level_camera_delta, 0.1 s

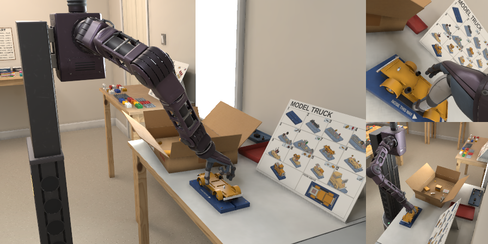R 111 517 1106, 2 100 0, 91 -2 42, 69, tips 13 -2 104, 20 80 105, 5 80 105, -9 34 55, -18 32 49. Base. Camera 575, 0 28 96, 100 1 0

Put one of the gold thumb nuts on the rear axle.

R500488500500500500499t500500500i500500500m500500500r500500499l500501501
